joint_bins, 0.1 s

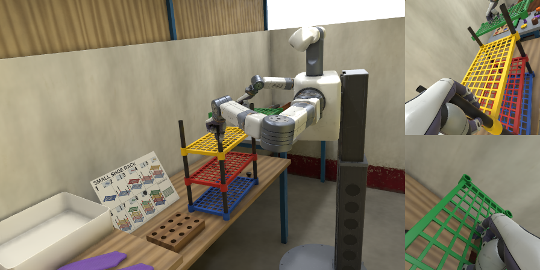R joints -5 82 10 119 60 -72 46, 481 -449 353, 0 0 -100, 96 -28 0, 32, tips 15 14 124, 15 77 125, 6 45 62, -10 43 56, -22 42 51. L joints 89 79 -81 127 103 -50 -12, 444 211 410, 9 -14 -99, -53 83 -17, 15, tips 15 -30 124, 24 -59 125, 6 -61 125, -9 -40 62, -21 -39 56. Torso joints 707. Base. Camera 50 1474 848, 33 -89 -30, -94 -32 -10

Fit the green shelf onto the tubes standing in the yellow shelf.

128 128 128 128 128 128 128 46 128 128 128 128 128 128 128 128 128 128 128 128 128 128 128 128 128 128 128 128 128 128 0 128 127 128 127 129 128 127 130 127 128 128 128 128 127 127 128 128 128 128
